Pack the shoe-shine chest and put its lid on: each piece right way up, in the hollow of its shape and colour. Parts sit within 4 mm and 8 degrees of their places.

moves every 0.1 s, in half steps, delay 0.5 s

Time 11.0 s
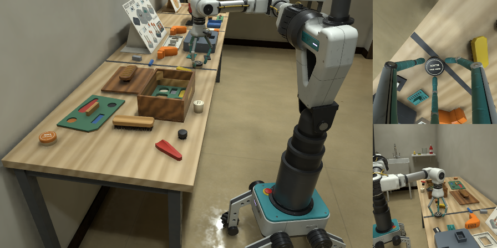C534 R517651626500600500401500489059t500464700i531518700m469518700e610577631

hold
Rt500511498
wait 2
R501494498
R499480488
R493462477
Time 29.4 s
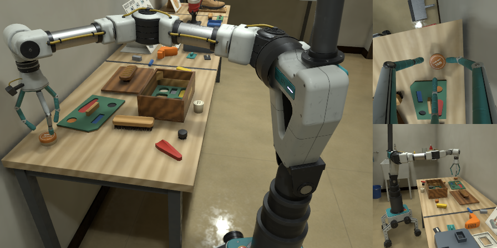C534 R385641456501600500436501576070t500459700i535521699m464521700e472567490

R506526498
R506536498
R506534498
R506526498
R506520498
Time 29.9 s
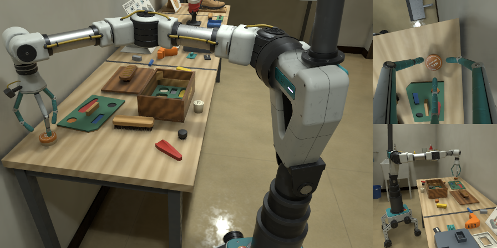C534 R383643457500600500435500576070t500459700i535521699m464521700e471568488

R504512499
hold
hold
R503496497
hold
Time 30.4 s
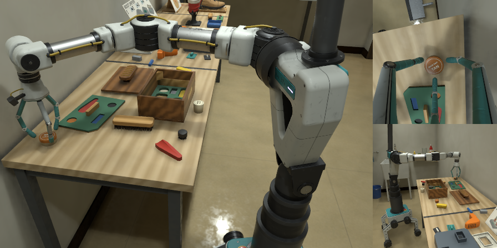C534 R383650457500600500436500576070t500459700i535521699m464521700e471571489

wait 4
R504496499
hold
hold
Rt500506500i495497500m505497500
Rt500512500i491494500m510494500
Rt500512500i490494500m510494500
Rt500505499i495497499m506497499
Rt500508497i489494497m511494497
Rt500512496i484490495m516491495
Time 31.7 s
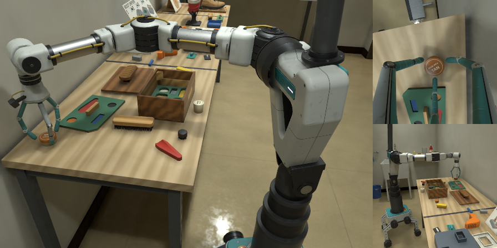C534 R384651457500600500436500576070t500459700i535521699m464521700e471572489

hold
hold
R503496497
Rm514491496
hold
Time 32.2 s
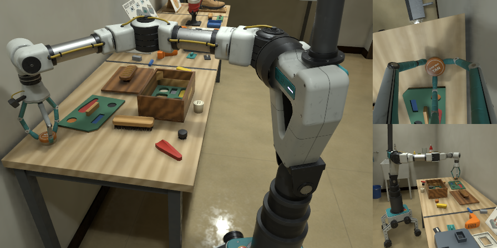C534 R384651457500600500436500576051t500469699i528516699m472516700e471572489

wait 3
R507488504
R513472511
R532454524500502500500
R556442538500504500500e534470576
R583438551500508500500e550466604
R602438559500510500500
R611444562499510498500
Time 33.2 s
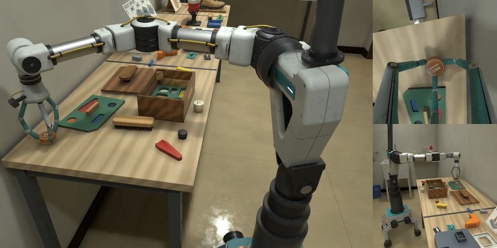C534 R384651457500600500436500576050t500470699i528516699m473516699e471572489

R615448561499510498500
R617448561499512498500
R619450560499512498500e587488594
R619452560499514498500e591490589
R619454560499514498500e596494583
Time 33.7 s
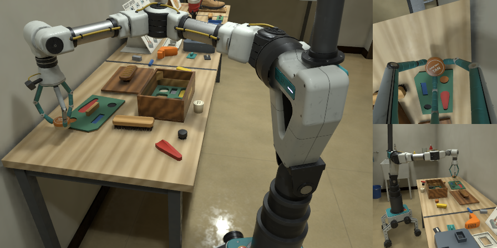C534 R397640467499600500439499579050t500470699i528516699m473516699e479566506

R619458562499514498500e596500575
R617462563499512498500
R620466564501512498500
R622474563501514498500
R622480565501514498500
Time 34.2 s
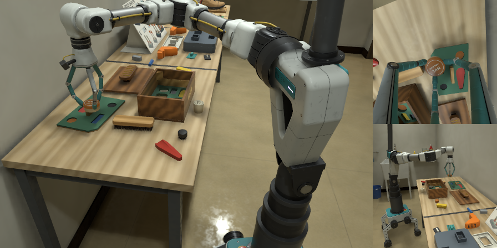C534 R421630480499600500446499584050t500470699i528516699m473516699e497563528

R622486565499514498500
R622496565499512498500
R620506566499512498500
R617520567499512498500e633542529
R615532567499510498500e635546522
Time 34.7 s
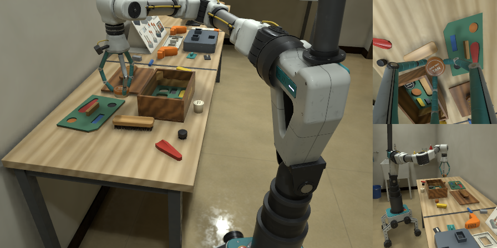C534 R446623494499600500454499589050t500470699i528516699m473516699e519564544

R608548565501508498500e634550512
R600562559501506498500
R585570551
R570572543
R553566533500502500500e576522491
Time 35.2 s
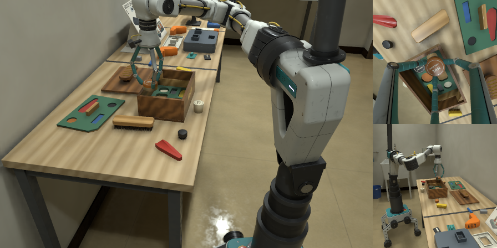C534 R470625508499600500462500593050t500470699i528516699m473516699e545571553

R538552523
R522534512
R512518505
hold
Rt500510499m514490496
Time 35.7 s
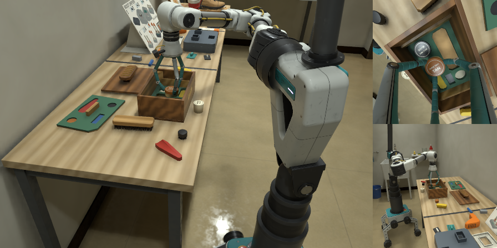C534 R489638520500600500465500594050t500470699i527516699m473516699e571579554

hold
hold
hold
hold
hold
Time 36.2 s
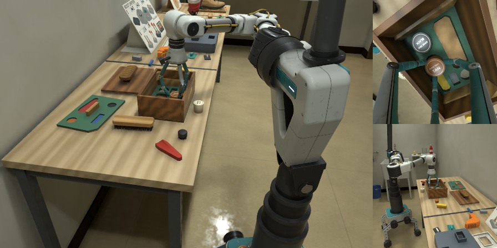C534 R492645523500600500466500594050t500470699i527516699m473516699e579581553

hold
R501498498
R501502496
R500506494
R501508496
R501510496t500511497i486490496m515492496
R501512498
R501512498
R502512499
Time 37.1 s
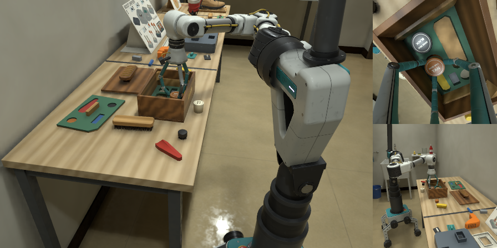C534 R492645523500600500466500594050t500469700i527516699m472515699e579581553

R502510499
hold
hold
hold
Rt500506499i492495498m508495498
